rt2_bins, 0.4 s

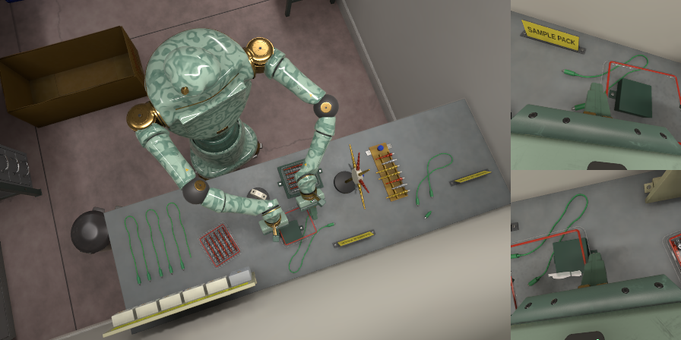R 669 -44 99, 46 -9 -88, -18 -98 1, 0. L 695 136 97, 73 -13 -68, -18 -98 -1, 0. Base. Camera 605 -121 1463, -16 11 -98, 54 84 1

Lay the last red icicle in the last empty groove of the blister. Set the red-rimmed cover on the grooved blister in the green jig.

0 104 161 183 128 129 126 255 106 161 185 127 128 125 255 128 128 128
